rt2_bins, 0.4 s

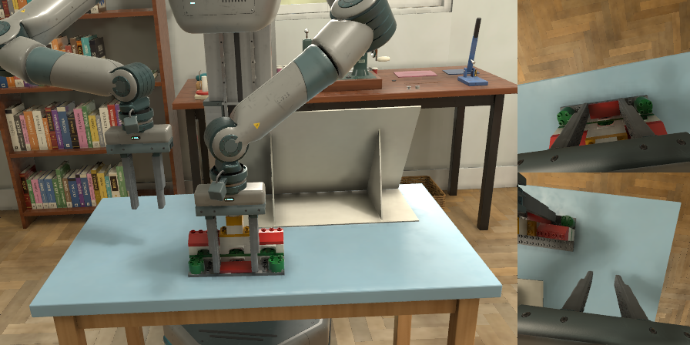R 509 -92 109, 0 0 -100, 13 -99 0, 46. L 604 115 23, -1 0 -100, 13 -99 0, 63. Base. Camera 1477 335 557, -92 -17 -36, -17 98 -5

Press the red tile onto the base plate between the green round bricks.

0 129 128 128 128 128 128 163 129 128 134 128 128 128 149 128 128 128
